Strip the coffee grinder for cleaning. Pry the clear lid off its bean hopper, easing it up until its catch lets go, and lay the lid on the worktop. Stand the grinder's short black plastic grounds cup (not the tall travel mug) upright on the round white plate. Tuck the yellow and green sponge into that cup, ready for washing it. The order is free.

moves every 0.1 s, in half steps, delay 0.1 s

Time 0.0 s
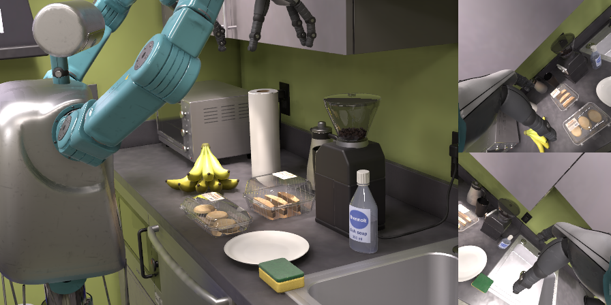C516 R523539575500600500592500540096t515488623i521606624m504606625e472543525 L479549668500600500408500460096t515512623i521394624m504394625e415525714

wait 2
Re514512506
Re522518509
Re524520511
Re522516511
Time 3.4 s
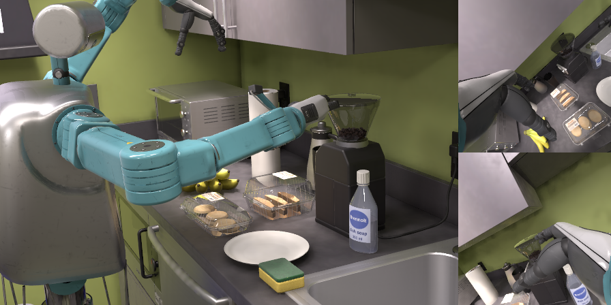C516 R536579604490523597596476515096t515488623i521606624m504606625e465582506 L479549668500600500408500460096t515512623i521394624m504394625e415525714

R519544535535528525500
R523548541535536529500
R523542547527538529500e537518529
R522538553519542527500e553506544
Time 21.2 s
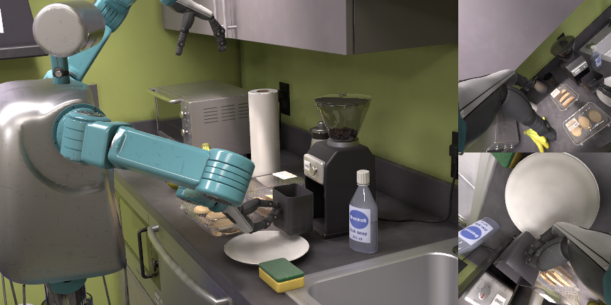C516 R519644624587494548506600503001t515537624i521553625m504553625e493597543 L479549668500600500408500460096t515512623i521394624m504394625e415525714

R485500452500470500500
R485500452502468500500
R485498452502468500500
R484498450500470502500
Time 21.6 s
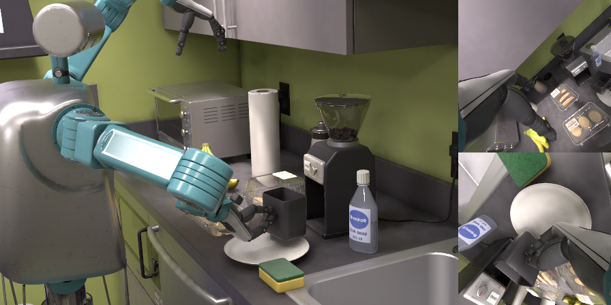C516 R515644615575493566504600505001t515537624i521553625m504553625e483592523 L479549668500600500408500460096t515512623i521394624m504394625e415525714

R485500452500470502500
R485500454500470500500
R487500454500470500500
R487498458500472500500
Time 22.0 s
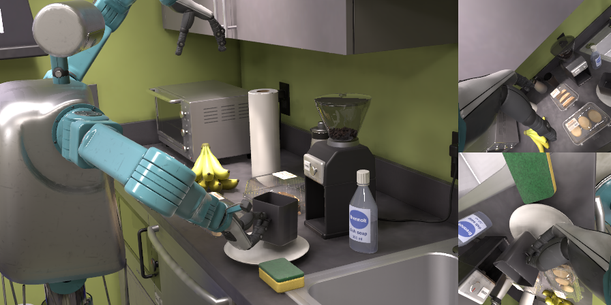C516 R511644605559494581503600505001t515537624i521553625m504553625e468587508 L479549668500600500408500460096t515512623i521394624m504394625e415525714

R489500468500480502500
R493498480500486500500
R498498490
hold
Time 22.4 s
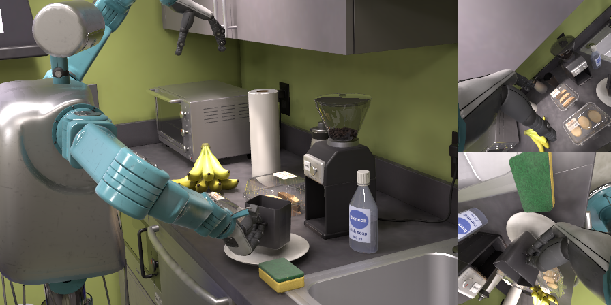C516 R509643600548494588501600506001t515537624i521553625m504553625e457585502 L479549668500600500408500460096t515512623i521394624m504394625e415525714

hold
hold
R500512500500500498500
R500522500498500494500
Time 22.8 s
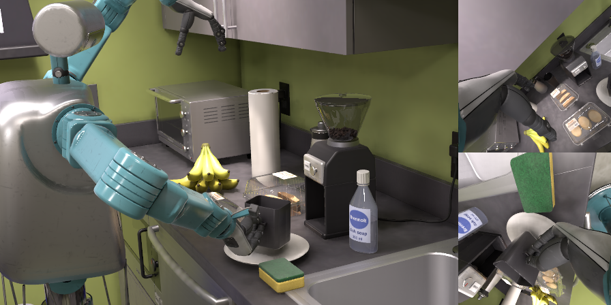C516 R509643600547494588502600506001t515537624i521553625m504553625e457585502 L479549668500600500408500460096t515512623i521394624m504394625e415525714

R500526500496500492500
R500522500496500492500
R500514500
hold
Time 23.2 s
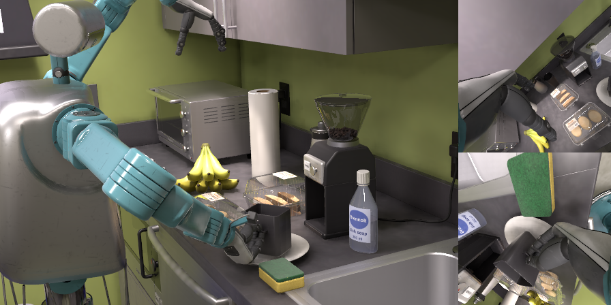C516 R509648599547494588507600503001t515537624i521553625m504553625e460586503 L479549668500600500408500460096t515512623i521394624m504394625e415525714

Ri500490496m500492496
hold
hold
Rt503526488i498484493m501490495
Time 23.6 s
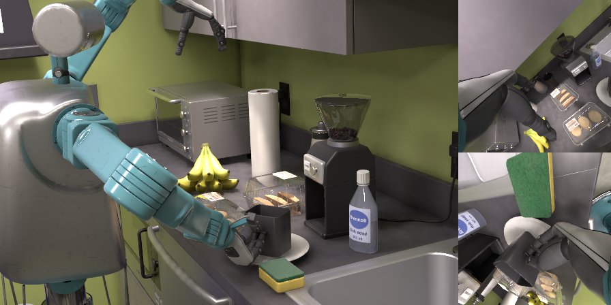C516 R509649599547494588507600503001t516537624i522553625m504553625e460586504 L479549668500600500408500460096t515512623i521394624m504394625e415525714

Rt503528487i498483492m501489494
Rt503529487i498482492
hold
Ri502482491
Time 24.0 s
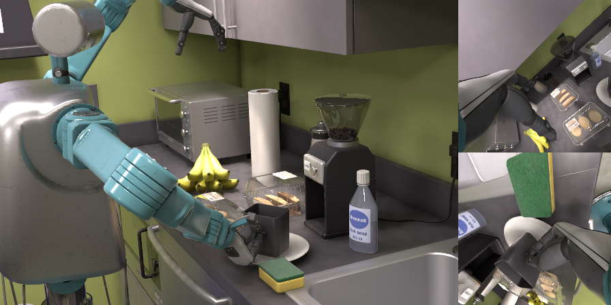C516 R509649600547494588507600503000t514538624i517553625m502552625e460586504 L479549668500600500408500460096t515512623i521394624m504394625e415525714

Rt504529486
hold
Ri497483492
hold
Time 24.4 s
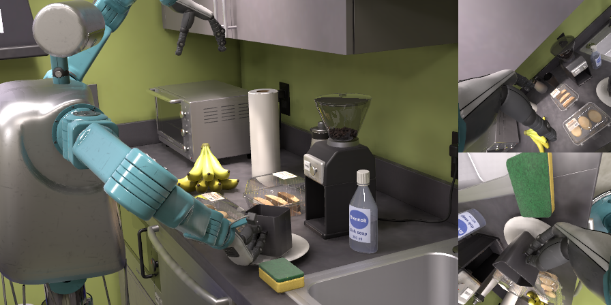C516 R509649599547494588507600503000t516537624i524552625m502552625e460586504 L479549668500600500408500460096t515512623i521394624m504394625e415525714

hold
hold
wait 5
Rt501528486i498482491m502489494
hold
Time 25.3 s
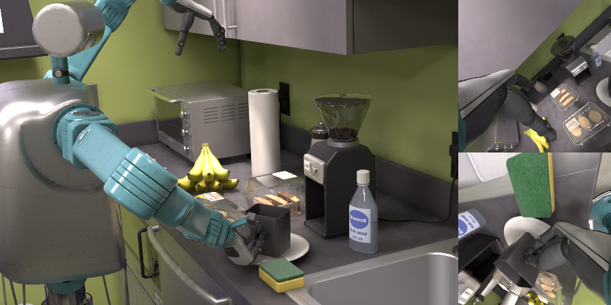C516 R509649600547494588507600503000t516538624i522553625m502552625e460586504 L479549668500600500408500460096t515512623i521394624m504394625e415525714

Rt501524490i498484493m503490495e496504498
Rt501511497i501493498m502496498
Rt501500500i503500500m501500500
R498498498498500502500t501499500i504502500m499501500
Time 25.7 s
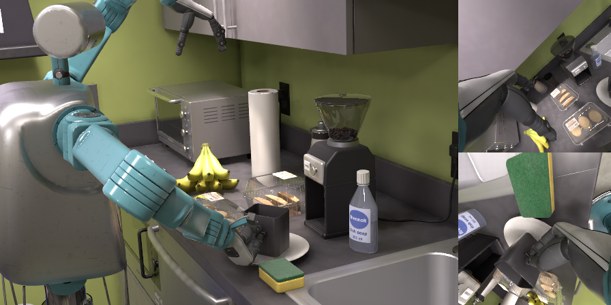C516 R509649599547494588507600503001t515537624i519553625m504553625e460587504 L479549668500600500408500460096t515512623i521394624m504394625e415525714

Rt501499500i501502500m499502500
R498498496494498502500t501499500i500503500m499502500e496492498
R498498492490498504500t501496499i500505500m499505499e492492494
R496496488488498506500t500494500i500507500m500510500e486490492
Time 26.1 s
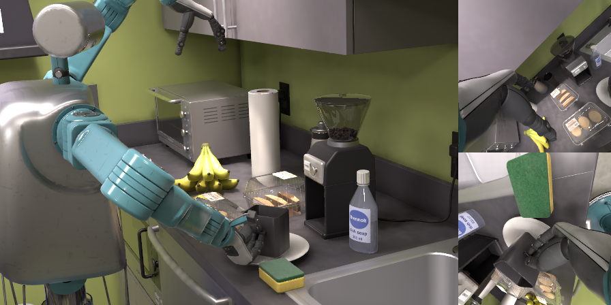C516 R508649599546498589505600500006t516535624i521556625m502555625e459586503 L479549668500600500408500460096t515512623i521394624m504394625e415525714

R494496486486496508500t499496500m501508500
R494492486482496509500m502505500e524434513 Le500498498
R490492484482494509500m502501500
R487478482476490515500
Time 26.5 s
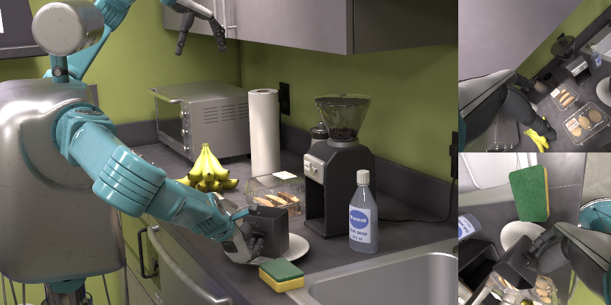C516 R508648595546507588501600492018t515530624i521563625m503564625e456584502 L479549668500600500408500460096t515512623i521394624m504394625e414524714

R482458485471484521500
R476448497469476525500
R471446521469468527500
R466456549
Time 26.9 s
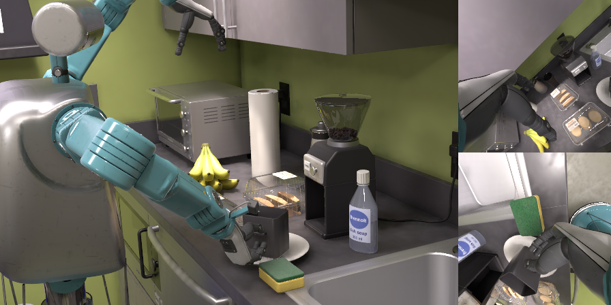C516 R510644584553514584496599486018t515530624i521563625m504563625e453572501 L479549668500600500408500460096t515512623i521394624m504394625e414524714

R462474573481462523500
hold
hold
hold
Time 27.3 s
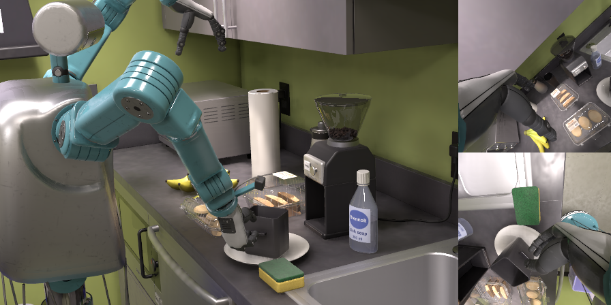C516 R504641592537528589489596475018t515530624i521563625m504563625e465549515 L479549668500600500408500460096t515512623i521394624m504394625e414524714

hold
hold
hold
R502500500
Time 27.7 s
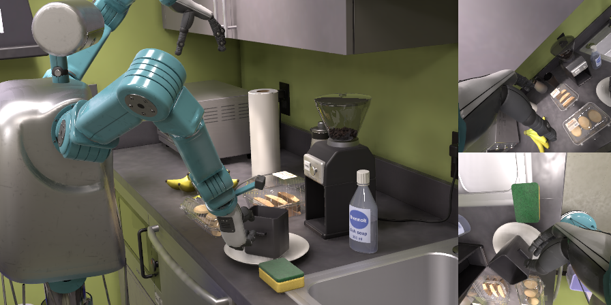C516 R504641592536528589489596475018t515530624i521563625m504563625e467548516 L479549668500600500408500460096t515512623i521394624m504394625e414524714

Re502494508
hold
hold
Re502494506
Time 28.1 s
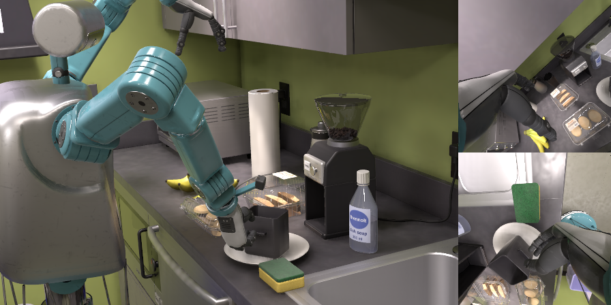C516 R504641592536527589489596475018t515530624i521563625m504563625e467547517 L479549668500600500408500460096t515512623i521394624m504394625e414525714

hold
hold
Re504494508
hold
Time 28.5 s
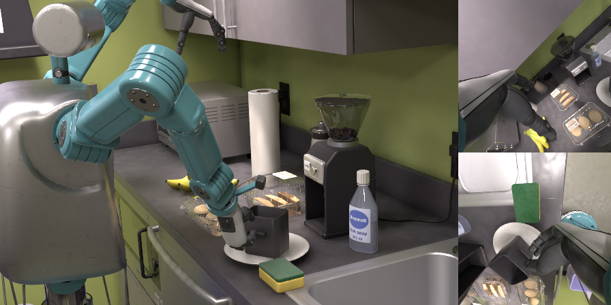C516 R504640592536527589489596475018t515530624i521563625m504563625e467547518 L479549668500600500408500460096t515512623i521394624m504394625e414525714

hold
Re504494508
R500500500
hold
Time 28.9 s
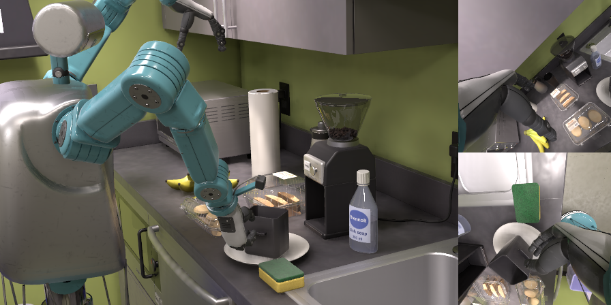C516 R504640592536527589489596475018t515530624i521563625m504563625e468545520 L479549668500600500408500460096t515512623i521394624m504394625e414525714

Re504492510
R500498500498502502500t500494500i500506500m500506500
R498494500492506506500t500488500i500512500m500511500
R500486498484510512500t500484500i500517500m500516500
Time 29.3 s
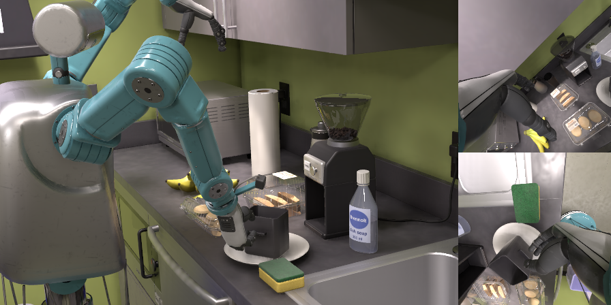C516 R504640591537529588488596474023t515528624i521565625m504566625e469543522 L479549668500600500408500460096t515512623i521394624m504394625e414525714

R500480496477516521500t500482500i500518500m500517500
R502480492471520525500t500481500i500518500m500518500
R504484490469522529500t500481500i500518500m500518500e496444578
R510488486467524529500t500482500i500513500m500517500e497470546
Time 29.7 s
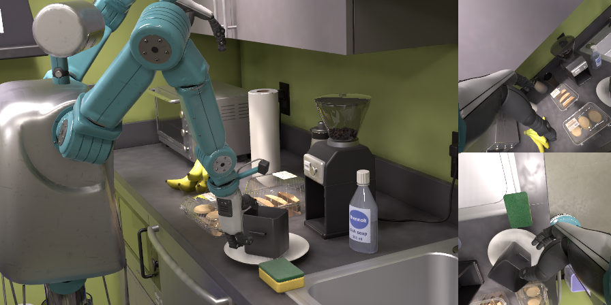C516 R505637590541550577470587460065t515507625i521587626m504587625e469530537 L479549668500600500408500460096t515512623i521394624m504394625e414525714

R515494478463526529500i500509500e505492524
R519498473461528529500i500506500e519506519
R521504477461528531500e533518523
R521510479461528531500e545528529
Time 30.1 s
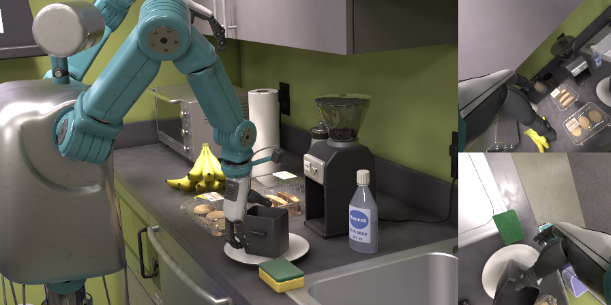C516 R508637584539576552444564448094t515492624i521601626m504601625e470527544 L479549668500600500408500460096t515512623i521394624m504394625e414525714

R521516481463528531500e553540532
R525520483463526531500e559552534
R526524487461526533500e565566536
R526526493463526531500e563576536
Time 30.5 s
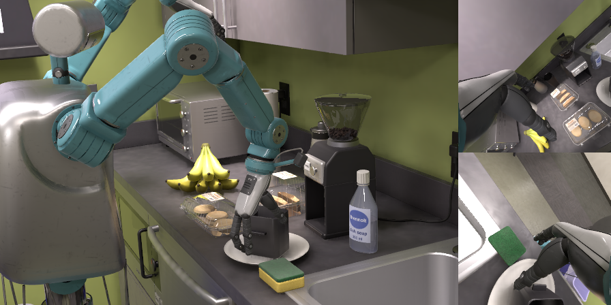C516 R512641579526594521422534447094t515492624i521601626m504601625e481535551 L479549668500600500408500460096t515512623i521394624m504394625e414525714

R522528499465524529500e557584532
R520528501471522525500e547584529
R516520503479516517500e533568519
R508514504486510510500e520548511
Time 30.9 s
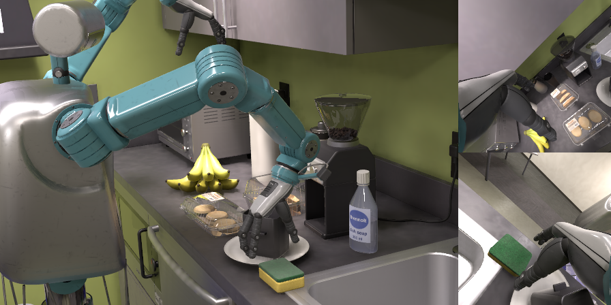C516 R516647578508600495410505457094t515492624i521601626m504601625e493552558 L479549668500600500408500460096t515512623i521394624m504394625e414525714

hold
R500502500
hold
hold
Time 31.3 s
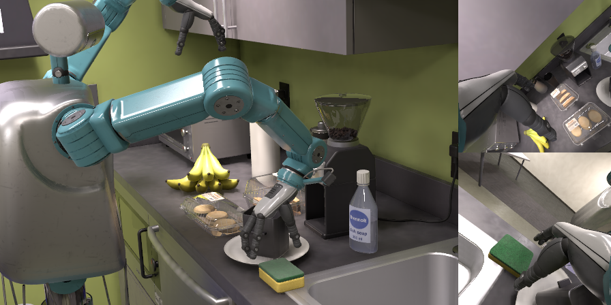C516 R517648578504599491408500460094t515492624i521601626m504601625e496558559 L479549668500600500408500460096t515512623i521394624m504394625e414524714

R500514500t500504500i500499500m500496500e504514496
R500528500t500505500i500498500m500495500e508528494
R500538498i500497500e510534498
R500540498i500497499e508528504
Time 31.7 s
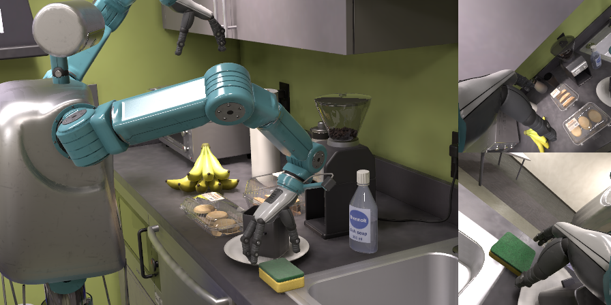C516 R517652578504599491408500460087t515496625i521599626m504597625e497561559 L479549668500600500408500460096t515512623i521394624m504394625e414525714

R500538500t500503500i500499500m500498500e508526508
R500530500t500509501i500496501m500497500
R500518500t501500500i500499500m500501500
Rt500498500m500501500
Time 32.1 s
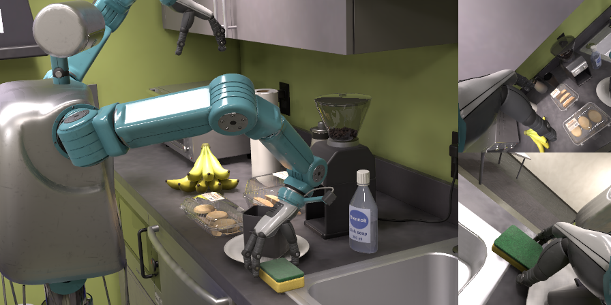C516 R517659578504599491408500460079t515501625i521596626m504594625e498566560 L479549668500600500408500460096t515512623i521394624m504394625e414525714

hold
hold
R500500500498500500500
hold
hold
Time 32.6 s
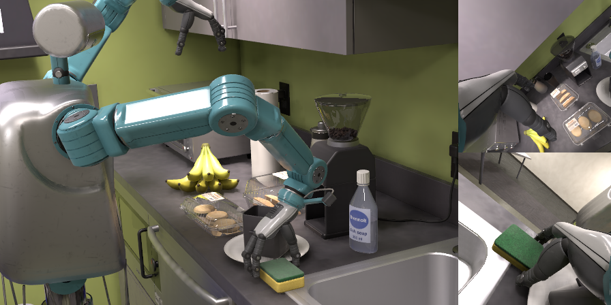C516 R517660578504599490408500460083t515498625i521596626m504596625e498566560 L479549668500600500408500460096t515512623i521394624m504394625e414525714

Rt500505500i500495500m500494500
Rt500510500i500489500m500489500
Rt500511500i500488500m500488500
Rt500510500i500489500m500488500
